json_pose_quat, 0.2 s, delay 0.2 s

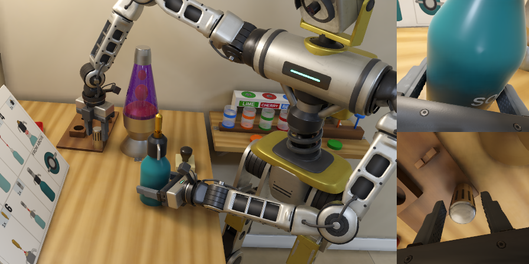R 287 -555 60, -6 -2 -100, -27 96 0, 50. L 315 -272 52, 18 -96 -23, -98 -18 0, 81. Base. Camera 901 313 728, -68 -52 -52, -65 75 11
{"right": {"position": [0.287, -0.555, 0.060], "rotation": [0.029, 0.138, -0.990, 0.006], "gripper": 0.050}, "left": {"position": [0.315, -0.272, 0.052], "rotation": [0.397, 0.602, -0.502, 0.477], "gripper": 0.081}, "base": [0.000, 0.000, 0.000]}

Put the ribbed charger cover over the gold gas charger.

{"right": {"position": [0.287, -0.555, 0.067], "gripper": 0.020}, "left": {"rotation": [0.396, 0.603, -0.503, 0.476], "gripper": 0.070}}
